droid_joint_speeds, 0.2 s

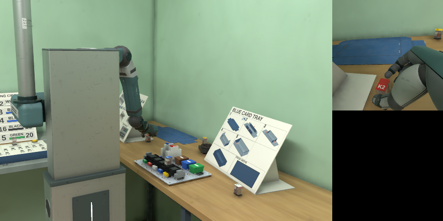R joints 59 79 85 -41 61, 439 -551 43, 72 -16 -68, -22 -97 0, 24, tips 15 19 124, 15 74 125, 6 43 74. Torso joints 792. Base. Camera -1225 361 556, 84 -52 -19, -52 -85 2

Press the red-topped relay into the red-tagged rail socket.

[0.00, 0.11, -0.10, -0.01, 0.00, 0.75, 0.000, 0.000, 0.000, 0.000, 0.000, 0.000, 0.000, 0.000, 0.000, 0.000, 0.000, 0.000, 0.00]
